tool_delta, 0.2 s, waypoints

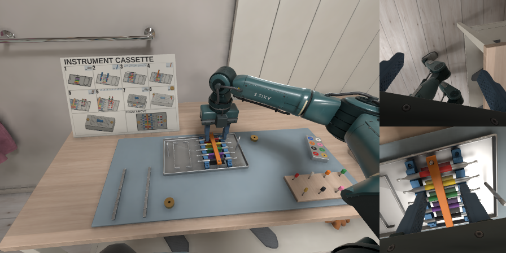R 90 421 442, 0 100 0, 99 0 10, 50. L -487 329 8, -1 100 0, 30 0 95, 110. Base. Camera 1311, 0 65 76, 100 0 0

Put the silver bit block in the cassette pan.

R493537473500500505512 L500500500 B500500500
